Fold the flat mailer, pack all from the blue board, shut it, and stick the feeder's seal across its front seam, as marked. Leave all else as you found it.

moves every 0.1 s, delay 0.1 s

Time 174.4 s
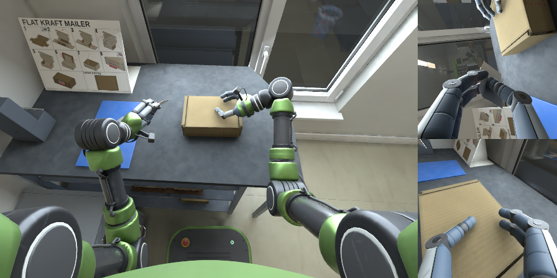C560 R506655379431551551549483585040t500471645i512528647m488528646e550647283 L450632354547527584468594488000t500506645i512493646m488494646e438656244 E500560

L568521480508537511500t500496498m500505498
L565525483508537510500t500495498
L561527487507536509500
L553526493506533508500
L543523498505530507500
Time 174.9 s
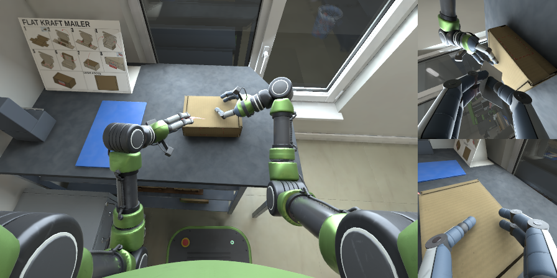C560 R506655379431551551549483585040t500471645i512528647m488528646e550647283 L477640346578529556455588516000t500506645i512494646m488494647e437656241 E500560

L531518503504524505500
L521513505503518503500t500496498
L512507504t500499500i500501500m500502500
Rt500488502 L506503502t500501500i500499500m500499500
L502501500500502500500t500502500i500498500m500498500
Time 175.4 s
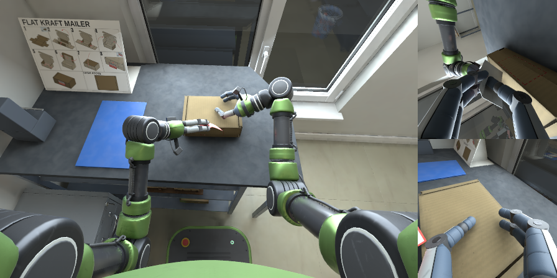C560 R506655378431551551549483585040t500470645i512528647m488528646e550647283 L490647346589532531458584535000t500506645i512493646m488494647e438656248 E500560

Lt500504500i500496500m500496500
Lt500505500i500495500m500495500
Li500497500
Lt500503500i500499500
L500500500t500506500i500498500m500497500
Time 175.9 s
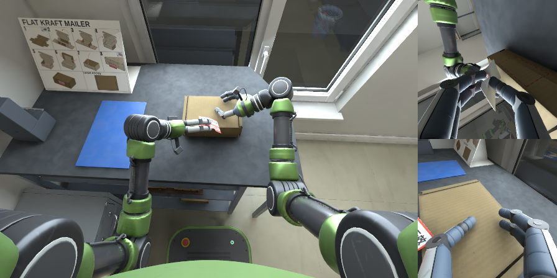C560 R506655378431551551549483585040t500471646i512528647m488528646e550647283 L491647346590532530458584536005t500511645i512489646m488489647e438656248 E500560

Lt500508500i500496500m500496500
Lt500508500
Li500497501
hold
Rt500488502
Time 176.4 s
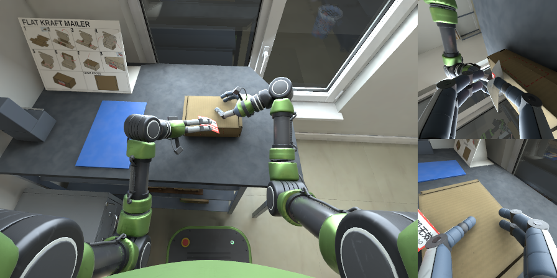C560 R506655378431551551549483585040t500471646i512528647m488528646e550647283 L491647346590532530458584535018t500520645i512485646m488485647e438656248 E500560

Li500499500
Lt500499500
Lt500498500
Lt500497500
hold
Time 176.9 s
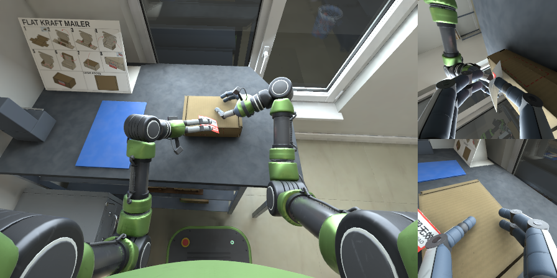C560 R506655378431551551549483585040t500471646i512528647m488528646e550647283 L491647346590532530458584535019t500520645i512484647m488484647e438656248 E500560

Lt500498500
hold
Lt500499500
hold
L500503500
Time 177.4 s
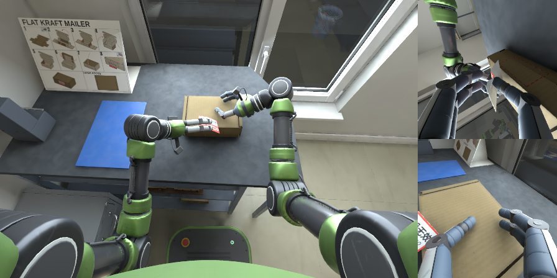C560 R506655378431551551549483585040t500471646i512528647m488528646e550647283 L491647346590532530458584535016t500517645i512484647m488484647e438656248 E500560

L502512500
Rt500489502 L503520499
L503526499
L502528499
L500527500
